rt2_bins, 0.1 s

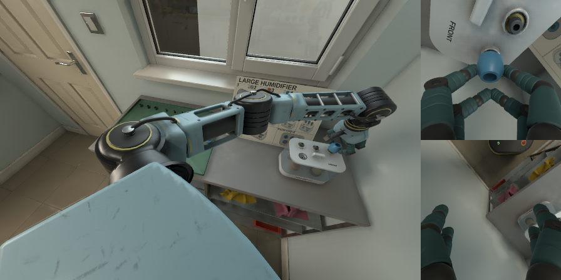R 432 -199 334, 0 0 -100, 0 100 0, 112, tips 19 -66 131, 19 66 131, -19 66 131, -19 -66 131. L 684 23 173, 38 -15 -91, 36 93 0, 27, tips 18 20 130, 19 -23 131, -19 -5 125, -19 5 126. Base. Head 54 52. Camera 99 60 604, 36 50 -79, 81 -59 0

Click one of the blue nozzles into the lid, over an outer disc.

0 128 128 128 128 128 128 0 128 128 128 128 128 128 128 128 128 128 128 128 128 128 126 128 128 128 226 128 128 128 128 128 128 128 128 128 128 128 128 128 128 128 128 128
